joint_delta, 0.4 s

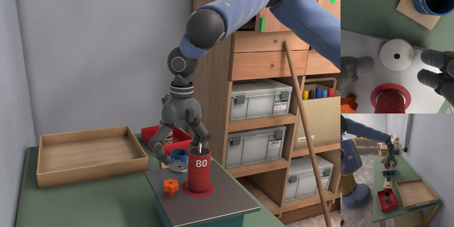R joints 131 23 -122 103 -68 33 -49, 750 -84 945, 0 0 -100, -82 -57 0, 58, tips 0 -41 166, 15 39 167, -15 39 167. Torso joints 467. Camera 727 656 1338, 7 -94 -34, -100 -8 2

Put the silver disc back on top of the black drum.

R487502499504507485505499t500501499i500500500m500500500
